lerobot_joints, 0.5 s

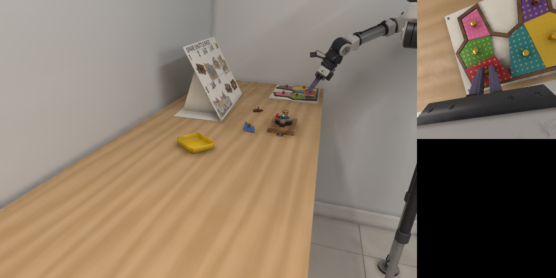R joints 90 100 -110 137 62 -48 -133, 626 -114 850, 45 10 -89, 19 -98 -2, 12. Torso joints 652. Base. Camera 171 1406 1217, 51 -77 -39, -82 -57 2
{"j1.pos": 90.2, "j2.pos": 99.8, "j3.pos": -110.4, "j4.pos": 137.1, "j5.pos": 61.6, "j6.pos": -47.5, "j7.pos": -133.3, "grip.pos": 11, "t1.pos": 652.3, "forward.pos": 0.0, "left.pos": 0.0, "turn_left.pos": 0.0}

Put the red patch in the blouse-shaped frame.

{"j1.pos": 90.0, "j2.pos": 98.9, "j3.pos": -111.5, "j4.pos": 137.2, "j5.pos": 59.7, "j6.pos": -47.7, "j7.pos": -132.6, "grip.pos": 0, "t1.pos": 652.3, "forward.pos": 0.0, "left.pos": 0.1, "turn_left.pos": 0.0}
